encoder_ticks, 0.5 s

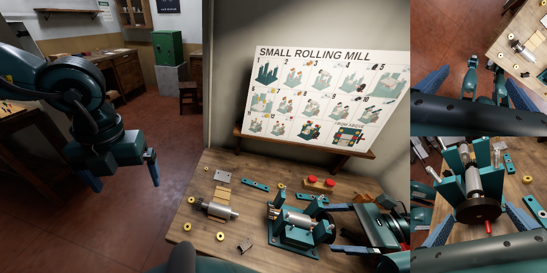R joints 119 123 -141 105 -53 66 -98, 261 -394 63, 33 75 -57, 91 -41 0, 101. L joints 143 34 -127 126 -54 66 -110, 330 130 270, -1 0 -100, 0 -100 0, 110. Torso joints 427. Base. Camera 115 -10 548, 78 -9 -61, -12 -99 0
3401,3452,447,3241,1443,2795,934,101,3672,2433,601,3481,1428,2804,796,110,427,0,0,2048

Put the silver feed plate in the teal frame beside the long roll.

3321,3346,677,3290,1327,3046,927,101,3672,2434,602,3481,1428,2805,796,110,427,0,0,2048
